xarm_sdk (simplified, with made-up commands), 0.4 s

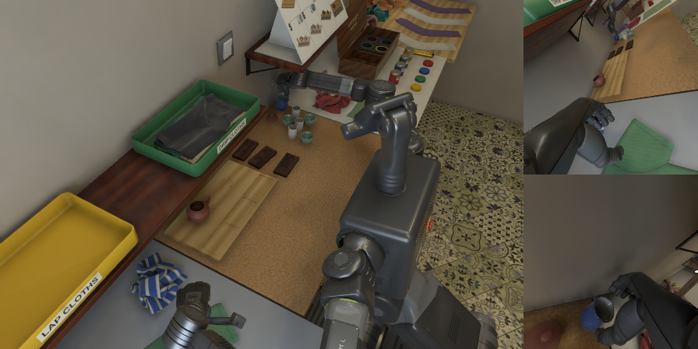R 637 -587 88, 18 -18 -97, 68 -69 25, 71, tips 15 4 124, 21 90 125, 4 90 125, -12 90 122, -27 91 109. L 349 392 125, 6 -8 -99, -56 82 -10, 46, tips 15 -16 124, 21 -77 125, 4 -78 125, -13 -78 122, -28 -80 109. Base. Camera 13 690 1047, 35 -60 -72, -87 -49 0
right.set_servo_cartesian([637.2, -587.2, 87.7, 165.5, 0.0, 44.3])
right.set_gripper_position(625)
right.move_thumb(15.1, 4.1, 124.4)
right.move_index(21.0, 89.6, 125.1)
right.move_middle(4.2, 89.7, 125.3)
right.move_ring(-12.1, 90.3, 121.6)
right.move_little(-27.2, 91.1, 108.5)
left.set_servo_cartesian([348.9, 392.3, 124.5, -174.1, 0.3, -145.7])
left.set_gripper_position(407)
left.move_thumb(15.2, -16.4, 124.3)
left.move_index(21.1, -77.3, 125.3)
left.move_middle(4.1, -77.5, 125.3)
left.move_ring(-12.8, -77.9, 121.6)
left.move_little(-27.6, -80.2, 109.3)
base.move(0.0, 0.0, 0.0)

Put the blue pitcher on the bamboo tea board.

right.set_servo_cartesian([640.5, -588.4, 72.5, 167.2, 0.0, 44.3])
right.set_gripper_position(600)
right.move_thumb(15.1, 5.0, 124.4)
right.move_index(21.0, 88.6, 125.1)
right.move_middle(4.2, 87.7, 125.3)
right.move_ring(-12.0, 87.7, 121.6)
right.move_little(-27.3, 90.4, 108.4)
left.set_servo_cartesian([349.0, 392.2, 124.4, -174.1, 0.3, -145.7])
left.set_gripper_position(410)
left.move_thumb(15.4, -16.8, 124.3)
left.move_index(21.1, -77.0, 125.3)
left.move_middle(4.1, -77.1, 125.2)
left.move_ring(-12.8, -77.5, 121.6)
left.move_little(-27.5, -80.2, 109.3)
base.move(-0.1, 0.1, 0.0)
